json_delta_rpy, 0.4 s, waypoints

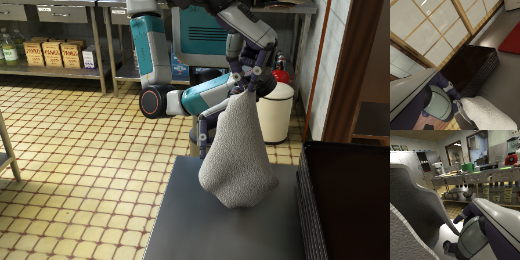R 502 66 899, 78 12 -61, 19 -98 5, 22, tips 15 19 122, 15 76 123, 6 37 87, -9 32 79, -18 32 71. L 527 121 1070, 0 0 -100, -26 -97 0, 0, tips 14 -39 122, 21 -55 121, 6 -34 79, -9 -30 71, -17 -31 63. Camera 1120 109 1321, -85 -12 -51, -14 99 0

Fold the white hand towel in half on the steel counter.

{"right": {"position": {"x": -3.2, "y": -1.8, "z": 0.4}, "rotation": {"roll": 0.0, "pitch": 0.0, "yaw": 0.1}, "grip": 0.03, "thumb": {"thumb_x": 0.1, "thumb_y": 12.4, "thumb_z": 0.0}, "index": {"index_x": 0.0, "index_y": -11.7, "index_z": -1.0}, "middle": {"middle_x": 0.3, "middle_y": 0.1, "middle_z": 0.6}, "ring": {"ring_x": -0.1, "ring_y": -0.1, "ring_z": -0.7}, "little": {"little_x": 0.7, "little_y": 0.1, "little_z": 0.1}}, "left": {"position": {"x": -0.5, "y": 0.6, "z": 0.1}, "rotation": {"roll": 0.0, "pitch": 0.0, "yaw": 0.1}, "thumb": {"thumb_x": 2.1, "thumb_y": -4.5, "thumb_z": -1.4}, "index": {"index_x": -0.6, "index_y": 2.6, "index_z": -0.6}, "middle": {"middle_x": 0.1, "middle_y": 0.0, "middle_z": 0.2}, "ring": {"ring_x": -0.3, "ring_y": 0.1, "ring_z": -1.7}, "little": {"little_x": 0.9, "little_y": -0.2, "little_z": 0.1}}}
